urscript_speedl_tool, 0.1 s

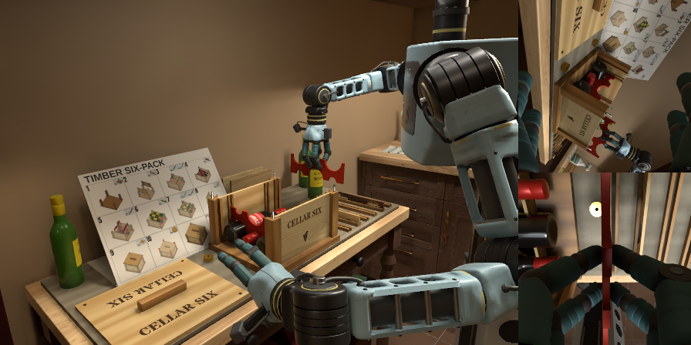R 174 316 1191, -1 100 0, 70 0 71, 0, tips 18 -7 130, 19 9 131, -19 8 130, -19 -7 130. L -25 361 583, -41 32 86, -48 -87 9, 112, tips 19 66 131, 19 -66 131, -19 -66 131, -19 66 131. Base. Camera 533, -1 27 96, 100 3 0

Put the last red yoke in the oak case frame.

speedl(in_tool([-0.003, -0.226, -0.082, 0.00, 0.00, 0.00]), a=5) # right
rq_move(255) # right
set_thumb([0.000, 0.000, 0.000]) # right
set_index([0.000, 0.000, 0.000]) # right
set_middle([0.000, 0.000, 0.000]) # right
set_ring([0.000, 0.000, 0.000]) # right
speedl(in_tool([0.004, 0.000, 0.001, 0.00, 0.00, 0.00]), a=5) # left
rq_move(0) # left
set_thumb([0.000, 0.000, 0.000]) # left
set_index([0.000, 0.000, 0.000]) # left
set_middle([0.000, 0.000, 0.000]) # left
set_ring([0.000, 0.000, 0.000]) # left
set_base([0.000, 0.000, 0.00])
